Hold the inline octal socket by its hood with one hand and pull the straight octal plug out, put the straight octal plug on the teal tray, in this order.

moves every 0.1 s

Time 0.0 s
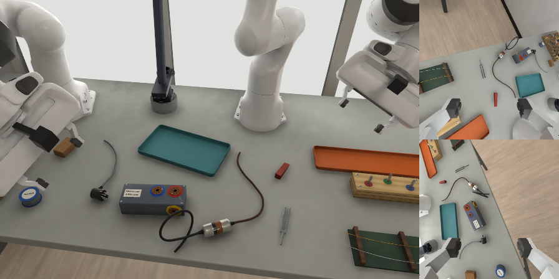C540 R435603357555584500452532418080e324569443 L581608397440570461423463552080e542517498

hold
hold
R500498501501501500500
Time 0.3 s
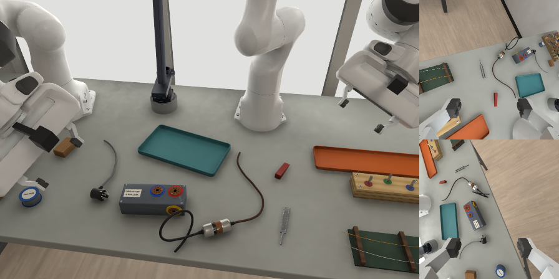C540 R435603357555584500452532419080e324569443 L581608397440570461423463552080e542517498

R500495503503504501500e502491503
R500492505505506502500e503483506
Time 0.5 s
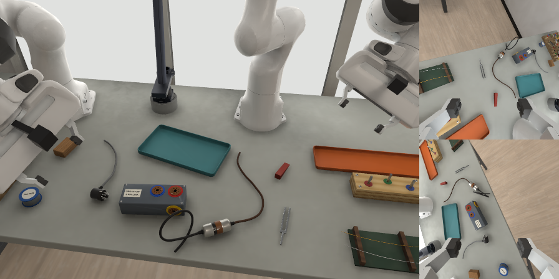C540 R435601358554584501448534422080e324567444 L581608397440570461423463552080e542517498

R500490507506508503500e505479508
R499489509508511503500e506475511
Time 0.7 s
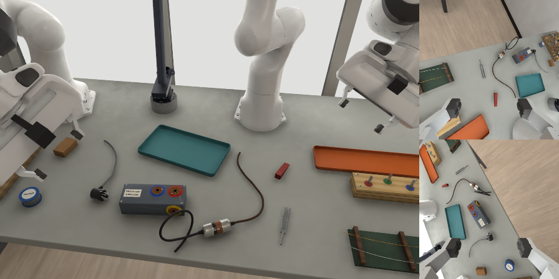C540 R435599360552585501442537427080e326563446 L581608397440570461423463552080e542517498

R500487511510514504500e509470514
R500486512511517504500e512466517
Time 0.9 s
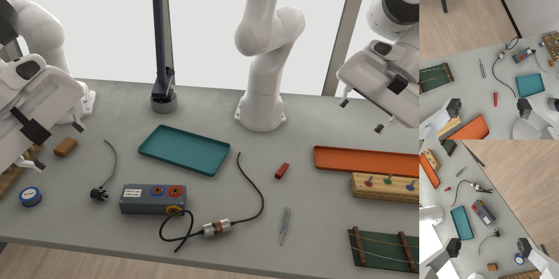C540 R435596363550586503433541438080e327556449 L581608397440570461423463552080e542517498

R501486514512519505500e515464520
R501486514513522505500e519463523
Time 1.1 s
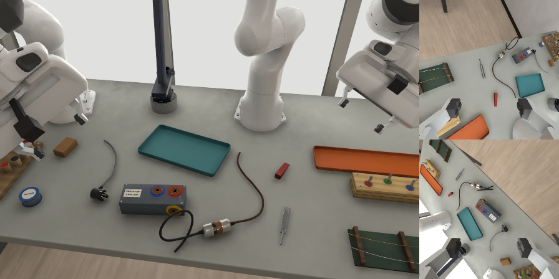C540 R436593366547588503423543454080e331548453 L581608397440570461423463552080e542517498

R502487515513524506500e524462526
R501488515514527506500e528463528
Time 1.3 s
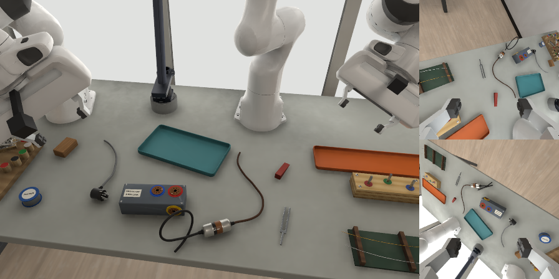C540 R436591369544590503414544475080e336540458 L581608397440570461423463552080e542517498

R503490515514529506500e533465530
R503492513513531506500e537467532
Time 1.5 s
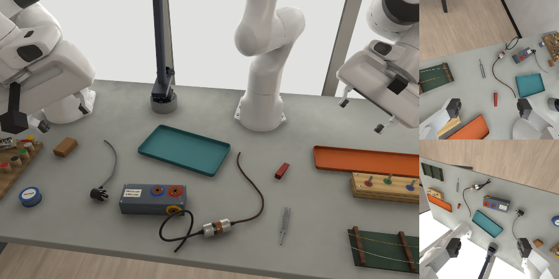C540 R436589372541591503409541501080e343532465 L581608397440570461423463552080e542517498

R503494511512533506500e541471534
R502496509511535505500e544476534
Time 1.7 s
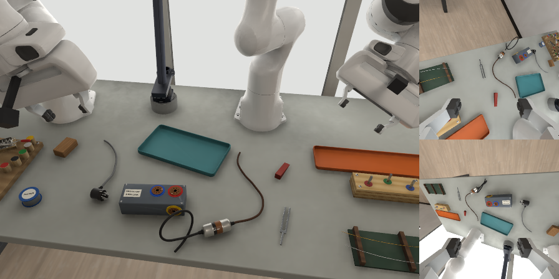C540 R437587374538593501411536529080e352525473 L581608397440570461423463552080e542517498

R502498508510535504500e546481534
R502499506509535503500e548487532
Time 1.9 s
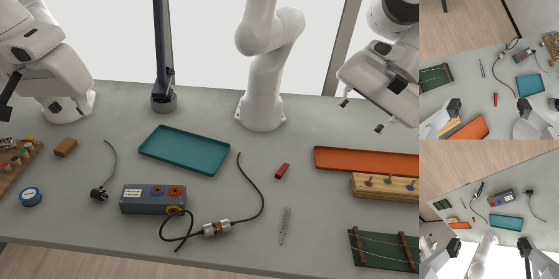C540 R437587376536593498422531555080e362521480 L581608397440570461423463552080e542517498

R501500503508535502500e548492531
R501501501506535502500e548497529
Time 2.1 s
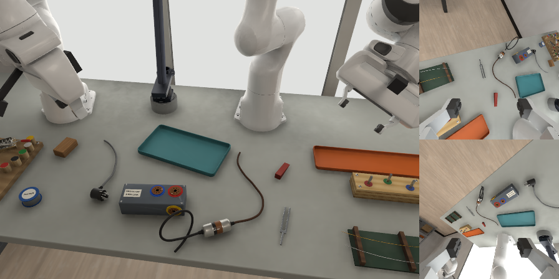C540 R438587376533594494440526576080e372519487 L581608397440570461423463552080e542517498

R500501499505533501500e546501526
R499502498503531500500e543505524
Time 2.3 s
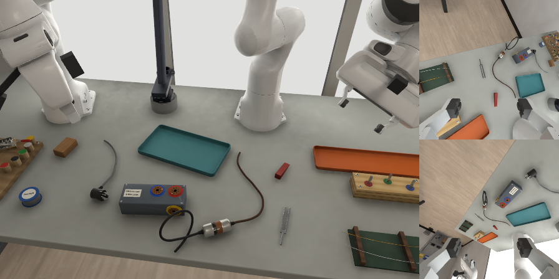C540 R438587376531594490462522590080e383519493 L581608397440570461423463552080e542517498

R498502497502529499500e540508521
R499501497501526498500e536510518
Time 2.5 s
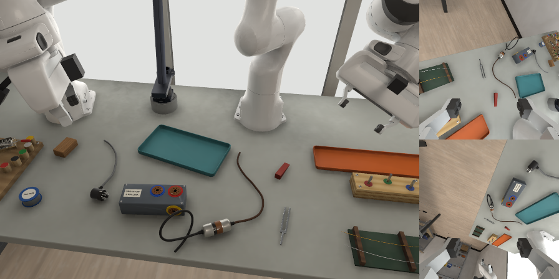C540 R437588376529594484483521596080e392521497 L581608397440570461423463552080e542517498

R497501496500522498500e531511515
R497501496499519498500e526511512
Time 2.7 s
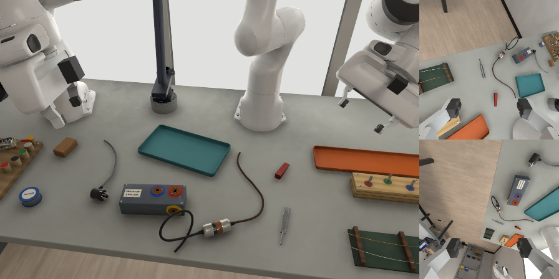C540 R437588375528594479499522598080e399524501 L581608397440570461423463552080e542517498

R498501497499516498500e522510510
R498501497500512499500e516508507
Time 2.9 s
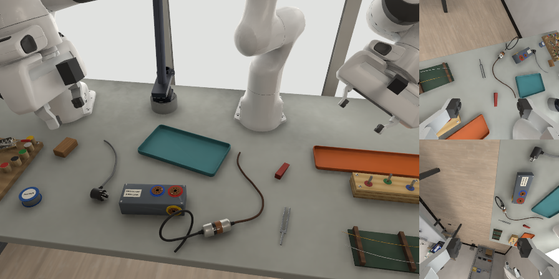C540 R436588374527593476511522597080e404526503 L581608397440570461423463552080e542517498

R499500498500507499500e511506504
R500500499499503499500
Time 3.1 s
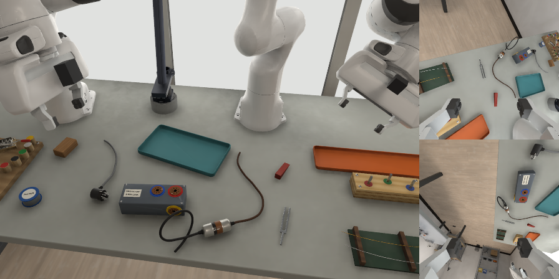C540 R436588374526593475516522596080e406527504 L581608397440570461423463552080e542517498

R500500500499501500500
hold
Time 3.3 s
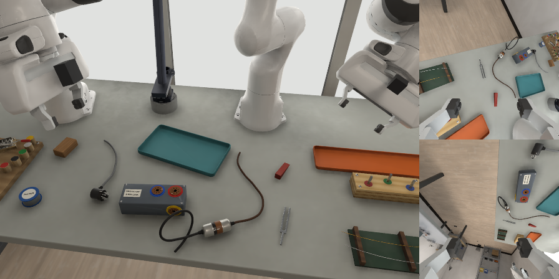C540 R436588374526593474517522596080e407527505 L581608397440570461423463552080e542517498

hold
R502501499501501500500 L498501500
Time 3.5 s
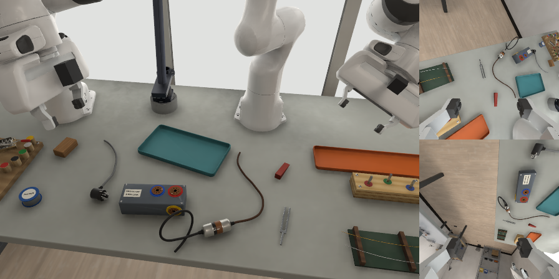C540 R436588374526593474517522596080e407527505 L581608397440570461423463552080e542517498

R508508497505509497500 L489508498498503498500
R515516494510518493494 L478516495496506496493
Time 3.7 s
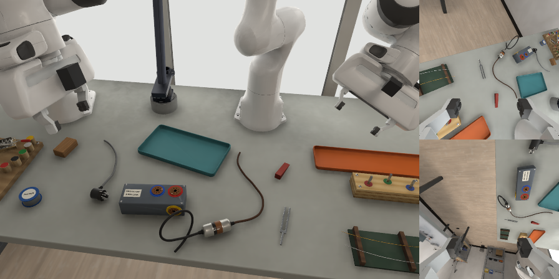C540 R438591373527593476526516595080e408528503 L578610397440570461424465555080e542517498

R524525491515527490500 L466524492495508494500
R530531489519534489490e523519474 L459529491494510493489
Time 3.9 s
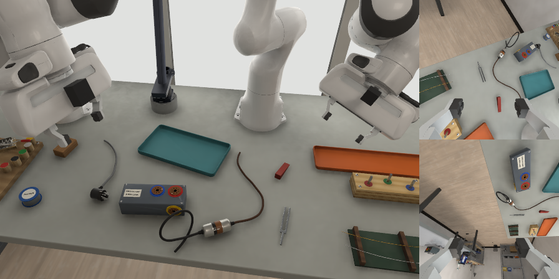C540 R444597370530594482548501588070e410530498 L570616395441571462426471561069e541517498

R533535489522538489500e527525472 L455532490493511493500
R534536488524539490496e525528470 L455534490493511492496
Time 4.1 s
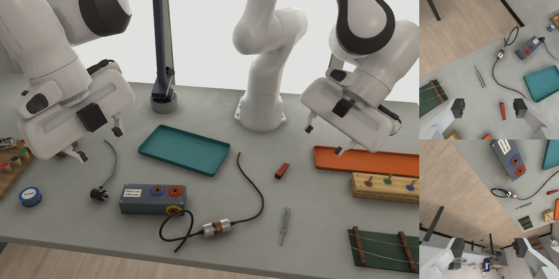C540 R452604368532594489572483568066e417536492 L560623393442573463431479569065e541517496

R534536488524540492500e522529470 L455534490493511492500
R534536489525539494496e518530470 L455534489493512493495
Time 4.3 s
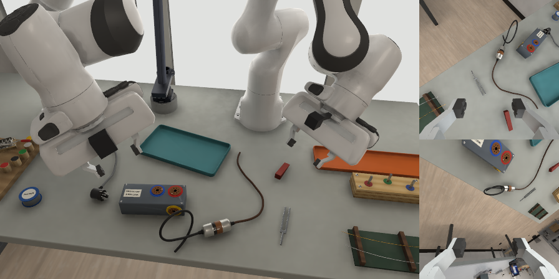C540 R459612366535594497587469538062e422542485 L550630390443574464436487576060e542517492

R534536490525539495500e515531470 L455535489493512493500
R533537491526539496496e512532470 L456536489493512493496
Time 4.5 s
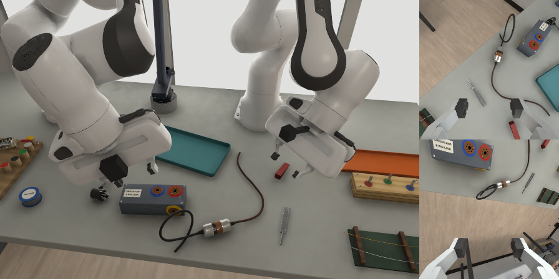C540 R467620363538592504592462504058e425549479 L540638388444576466443495582056e544517485

R534538492527538498500e509534470 L457536488493511493500
R533538492527537500497e506535469 L458536488493511493496
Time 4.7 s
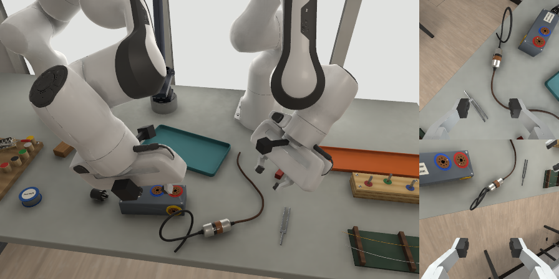C540 R474629362541591512588465469055e427557472 L531646385446577466450503587052e545519477

R533539495528537502500e502536470 L460536488494512493500
R533539497528536503496e500537471 L463536488494511494497
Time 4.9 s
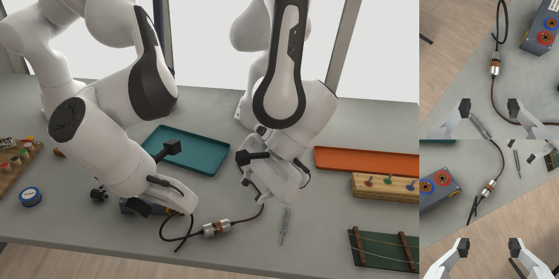C540 R481637361543588520575477438051e428565465 L522654382447578468459509591049e546522466

R530537498527534504500 L470532489495509495500
R527534501525531505500 L476527491496508496500
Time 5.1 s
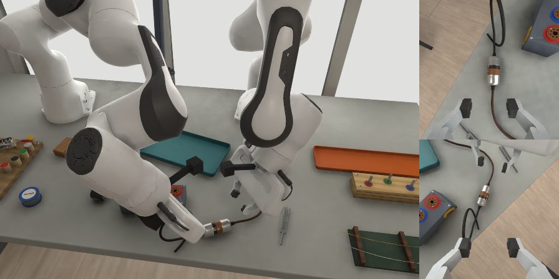C540 R488645361545585526557495418051e427573459 L516661380448579469466514593049e546526457

R522529503521526505500 L484519492497506497500
R519524505518520504497 L490514494498504498500
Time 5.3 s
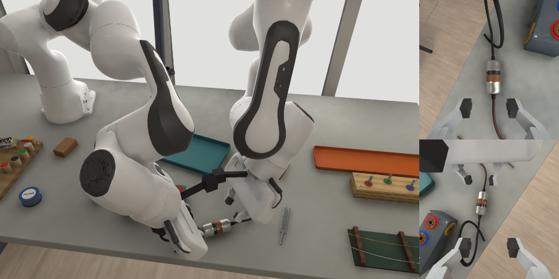C540 R492651362546583531541511409048e426579455 L513665379448580469470517594049e546529451

R513517504513514503500 L495507497
R508513503509510502500
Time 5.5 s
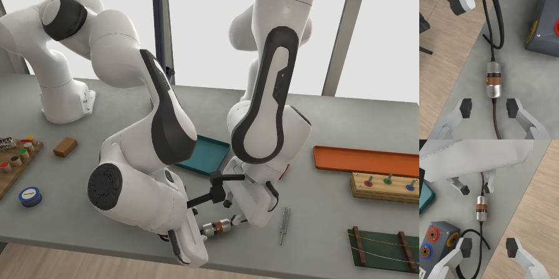C540 R495655362547581534532520407048e425583452 L512666378448580469471518594049e546531449

R505506502504505501500 L500499500
hold
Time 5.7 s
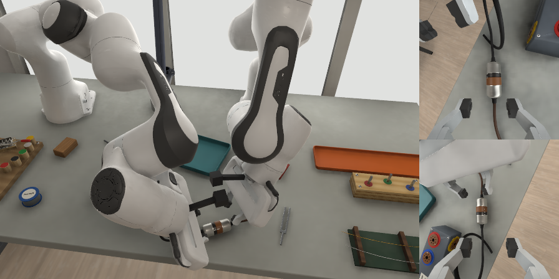C540 R495656363548581535529523407048e425585452 L512666378448580469471517594049e546531449

hold
hold
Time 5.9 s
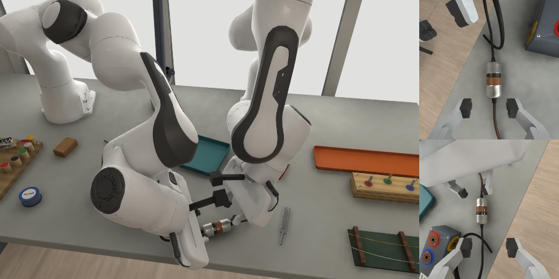C540 R495656363548581534529522407048e425585452 L512666378448580469471517594049e546531449

L498509500
L495519500500499500500
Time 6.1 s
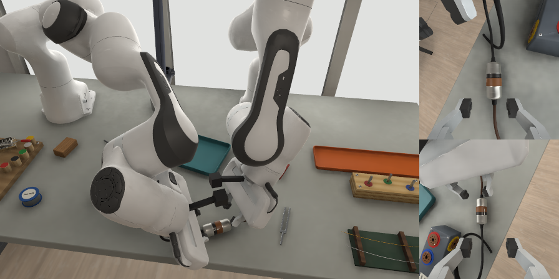C540 R495655363548581534529522407048e425585452 L511669378448580469471517594049e546532448

L493525500
L493522498500499500500
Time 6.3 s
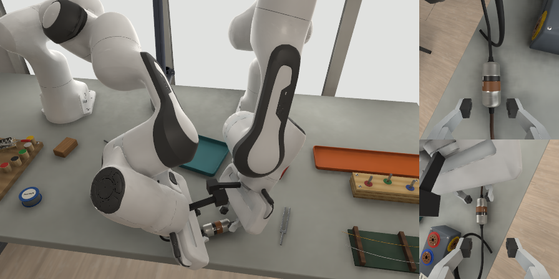C540 R495656363548581534529522407048e425585452 L510674378448580469470517594049e546535443

L496518499
R500501500 L497512500500500500460
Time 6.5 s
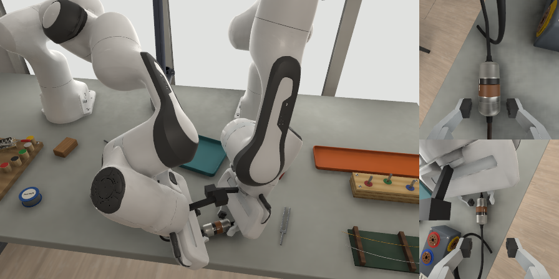C540 R495656363548581534529522407048e425585452 L509677378448580469470517594049e546538440

R500506502 L499506500500500500460
R500512504 L500502500500500500460
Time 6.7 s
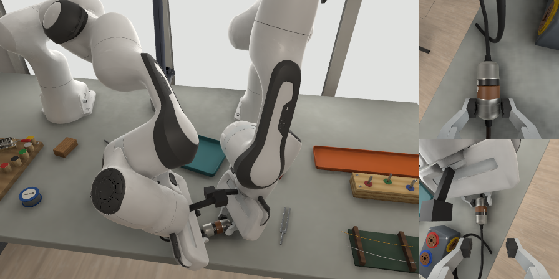C540 R495657363548581534529522407048e425585452 L509678378448580469470517594031e546539438

R501517508 L500500500500499500467
R502521512e509505509
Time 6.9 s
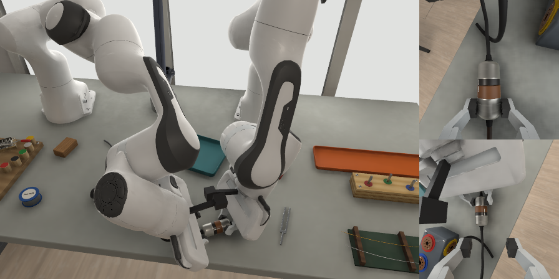C540 R496661365548581534529522407048e426585453 L509678378448580468469517594031e546539438

R504523517500499500500 L500500500500500500500
R503523518
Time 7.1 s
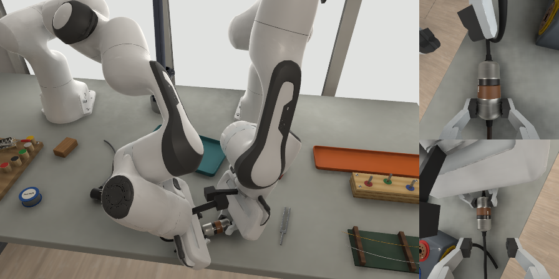C540 R496667369548581535530522407048e429586456 L509678378448580468469517594031e546539438

R504520516
R506520515
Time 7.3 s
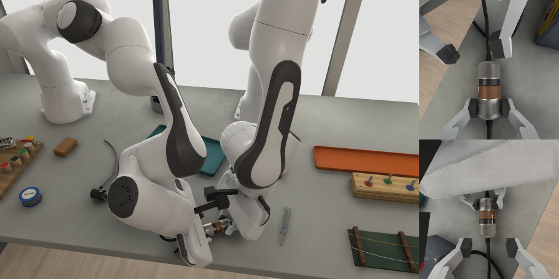C540 R497671372548581535530522407048e430586458 L509678378448580468469517594031e546539438

R506519511
R506516507
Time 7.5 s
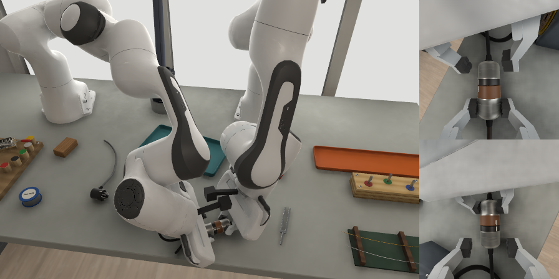C540 R499675375547581535530522407048e431588459 L509678378448580468469517594031e546539438

R504512502
R503508501
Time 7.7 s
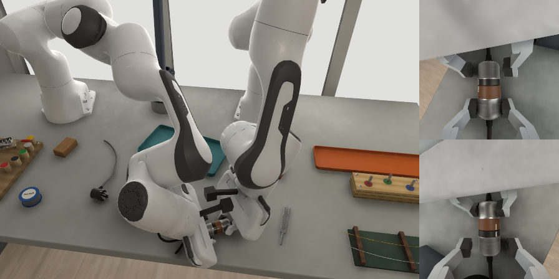C540 R500677375547581535530522407048e431589459 L509678378448580468469517594031e546539438

R501504501
hold
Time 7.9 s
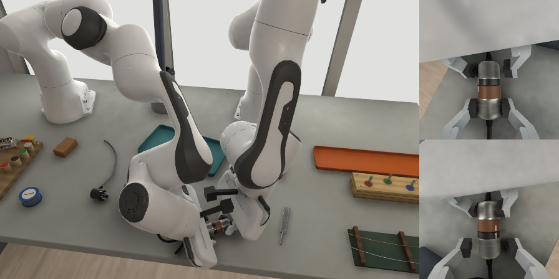C540 R500678375547581535530522407048e431590459 L509678378448580468469517594031e546539439

hold
R500500499500499500460
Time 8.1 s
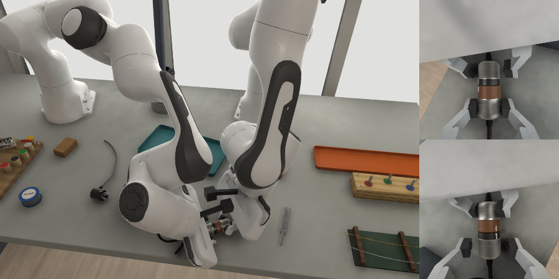C540 R500678375547581535530522407048e432590459 L509678378448580468469517594031e546539438

R500500500500499500460
R500500500500500500460
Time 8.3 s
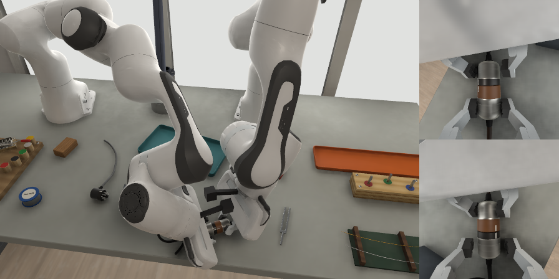C540 R500678375547581535531522407037e431590459 L509678378448580468469517594031e546539439

R501500500500500500460
R500500500500500500469
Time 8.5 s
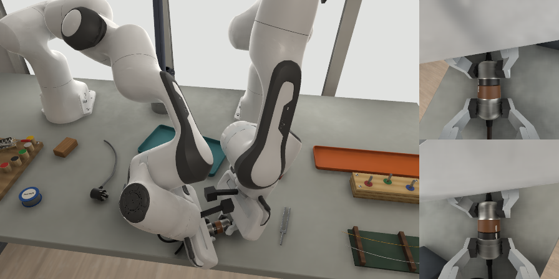C540 R500678375547581535531522407031e431590459 L509678378448580468469517594031e546539438

hold
R500500500
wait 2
R495500498
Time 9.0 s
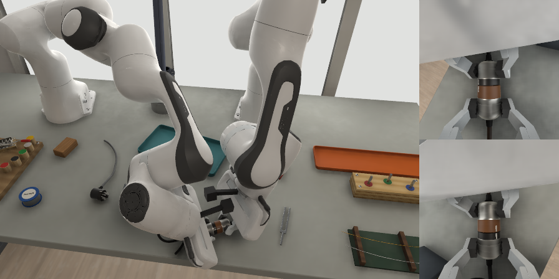C540 R500678375547581535531522407031e431590459 L509678378448580468469517594031e546539438

R490500496
R487499495
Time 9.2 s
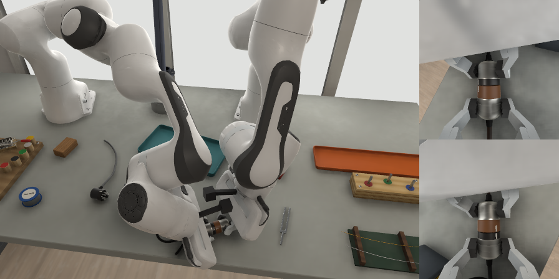C540 R499678375547581535531522407031e431589459 L508678378448579468469517594031e545540438

R485499494
R485499493500497500500e497503495
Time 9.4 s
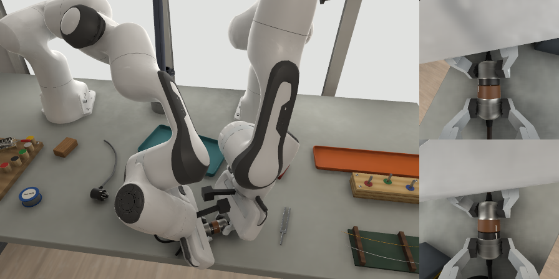C540 R498678375548581535531522408031e431589459 L507678378447579468470517594031e545540438

R485500492500495501500
R486500493500503501500
